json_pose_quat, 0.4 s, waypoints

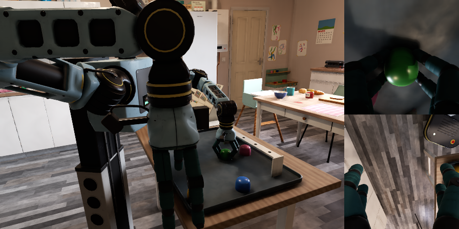R 292 -450 293, 0 0 -100, -34 94 0, 112, tips 19 -66 131, 19 66 131, -19 66 131, -19 -66 131. L 408 168 25, 1 0 -100, -97 26 -1, 31, tips 19 23 130, 19 -24 131, -19 -24 131, -19 24 130. Base. Camera 348 -717 492, -19 94 -29, 98 18 -5
{"right": {"position": [0.292, -0.450, 0.293], "rotation": [0.001, -0.172, 0.985, -0.002], "gripper": 0.112, "thumb": [0.019, -0.066, 0.131], "index": [0.019, 0.066, 0.131], "middle": [-0.019, 0.066, 0.131], "ring": [-0.019, -0.066, 0.131]}, "left": {"position": [0.408, 0.168, 0.025], "rotation": [0.002, -0.608, 0.794, -0.002], "gripper": 0.031, "thumb": [0.019, 0.023, 0.130], "index": [0.019, -0.024, 0.131], "middle": [-0.019, -0.024, 0.131], "ring": [-0.019, 0.024, 0.130]}, "base": [0.000, 0.000, 0.000]}

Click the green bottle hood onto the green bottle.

{"left": {"position": [0.406, 0.172, 0.045], "rotation": [0.002, -0.612, 0.791, -0.002], "gripper": 0.016, "thumb": [0.019, 0.005, 0.124], "index": [0.019, 0.006, 0.117], "middle": [-0.019, 0.006, 0.117], "ring": [-0.019, -0.006, 0.117]}}
